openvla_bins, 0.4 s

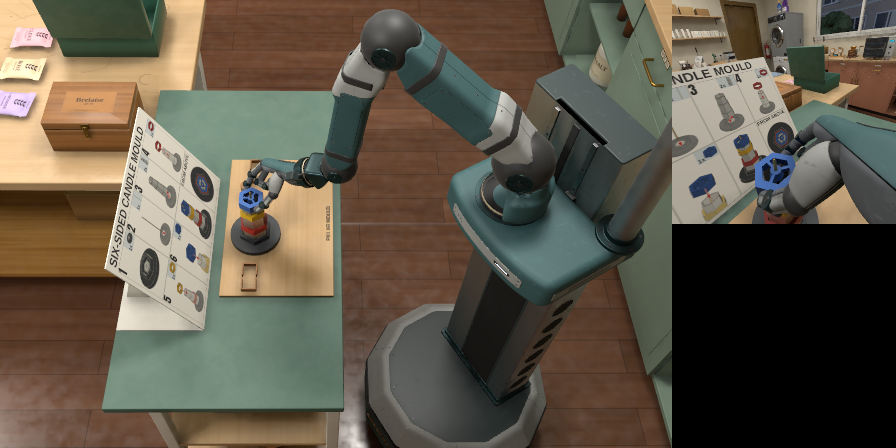R -185 -59 1573, -62 70 36, -49 -70 52, 31, tips 16 15 125, 16 77 126, 6 45 62. Base. Camera 1418, 2 -57 -82

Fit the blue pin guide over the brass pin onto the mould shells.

128 128 128 128 128 128 97 127 116 129 127 140 129 128 128 128 128 128 128
